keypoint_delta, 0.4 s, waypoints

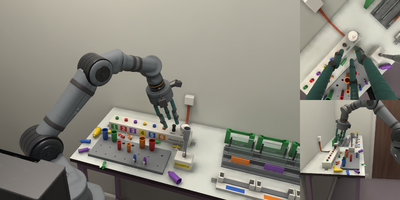R 104 689 1011, 32 93 16, 88 -24 -40, 44. Base. Camera 1641, 1 50 87, 100 -2 0

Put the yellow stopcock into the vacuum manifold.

R544547479418506443460525501
